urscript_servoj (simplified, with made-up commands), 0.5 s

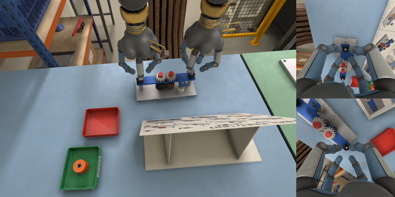R joints 53 7 -54 103 6 -107 101, 563 -262 148, 0 -1 -100, -14 -99 0, 39, tips 0 -30 179, 29 0 179, 0 29 179, -29 0 179. L joints 19 36 -77 86 35 -94 -80, 592 -45 148, 0 0 -100, 74 67 0, 38, tips 0 29 179, 29 0 179, 0 -29 179, -29 0 179. Torso joints 662. Base. Camera 991 -314 630, -52 9 -85, 22 97 -3
right: servoj([0.9257, 0.1168, -0.9487, 1.8040, 0.0978, -1.8653, 1.7645])
right: rq_move(204)
right: set_thumb([0.000, -0.030, 0.179])
right: set_index([0.029, 0.000, 0.179])
right: set_middle([0.000, 0.029, 0.179])
right: set_ring([-0.029, 0.000, 0.179])
left: servoj([0.3302, 0.6284, -1.3419, 1.5017, 0.6074, -1.6448, -1.3939])
left: rq_move(205)
left: set_thumb([0.000, 0.029, 0.179])
left: set_index([0.029, 0.000, 0.179])
left: set_middle([0.000, -0.029, 0.179])
left: set_ring([-0.029, 0.000, 0.179])
set_torso([0.662])
set_base([0.000, 0.000, 0.0000])

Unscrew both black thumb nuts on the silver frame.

right: servoj([0.9255, 0.1123, -0.9496, 1.8106, 0.0963, -1.8674, 1.7655])
right: rq_move(205)
right: set_thumb([0.000, -0.029, 0.179])
left: servoj([0.3384, 0.6258, -1.3455, 1.5093, 0.6041, -1.6492, -1.3944])
set_base([0.001, -0.001, 0.0003])
